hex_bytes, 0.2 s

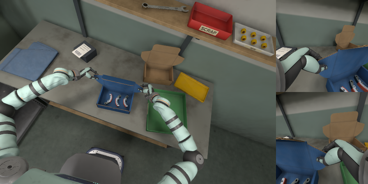R 122 754 369, -72 65 27, 35 0 94, 0, tips 13 34 104, 18 44 105, 3 44 105. L -141 754 425, 75 64 -14, -19 0 -98, 0, tips 13 -35 104, 17 -44 105, 4 -45 105. Base. Camera 1757, 13 90 41, 99 -15 0

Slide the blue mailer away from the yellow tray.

80C7FF80C800800800FFF8008008008008008008008008007F37FE7F6800800800FFF8008008008008008008008008007FCAE46F6
